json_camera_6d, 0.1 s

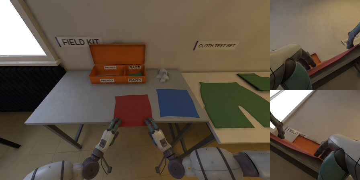R 95 261 675, -38 -22 90, -21 -93 -31, 91, tips 21 3 153, 30 114 154, 6 114 154. L -118 260 676, 37 -24 90, -18 93 33, 90, tips 21 -3 153, 30 -113 155, 6 -113 155. Base. Head 0 45. Camera 1448, 0 -71 -71
{"right": {"position": [0.095, 0.261, 0.675], "rotation": [-0.900, 0.311, -0.304, -0.214, -0.926, -0.312], "gripper": 0.091, "thumb": [0.021, 0.003, 0.153], "index": [0.030, 0.114, 0.154], "middle": [0.006, 0.114, 0.154]}, "left": {"position": [-0.118, 0.260, 0.676], "rotation": [0.912, 0.286, -0.295, -0.185, 0.927, 0.326], "gripper": 0.090, "thumb": [0.021, -0.003, 0.153], "index": [0.030, -0.113, 0.155], "middle": [0.006, -0.113, 0.155]}, "base": [0.000, 0.000, 0.000], "head": [0.001, 0.786]}

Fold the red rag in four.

{"right": {"position": [0.096, 0.258, 0.677], "rotation": [-0.900, 0.314, -0.302, -0.214, -0.923, -0.320], "gripper": 0.086, "thumb": [0.021, 0.003, 0.153], "index": [0.029, 0.110, 0.155], "middle": [0.006, 0.111, 0.154]}, "left": {"position": [-0.118, 0.260, 0.679], "rotation": [0.912, 0.286, -0.295, -0.185, 0.927, 0.326], "gripper": 0.073, "thumb": [0.021, -0.003, 0.153], "index": [0.030, -0.110, 0.155], "middle": [0.006, -0.107, 0.155]}, "base": [0.000, 0.000, 0.000], "head": [0.001, 0.786]}
